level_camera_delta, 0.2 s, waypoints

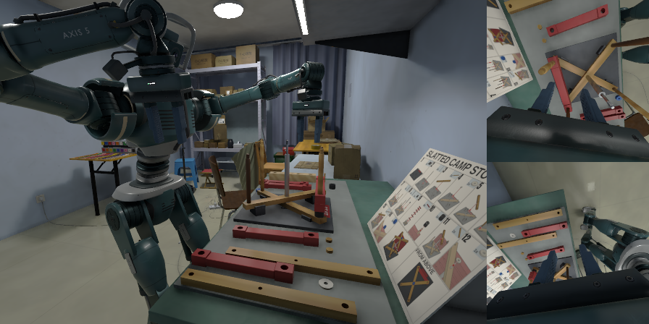R -152 39 483, 4 98 19, -96 -2 28, 43. L 214 80 776, -4 100 -4, -69 0 72, 50. Base. Camera 375, -1 19 98, 100 3 0

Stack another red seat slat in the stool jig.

R500500500 L481499480499518502500 B500500500
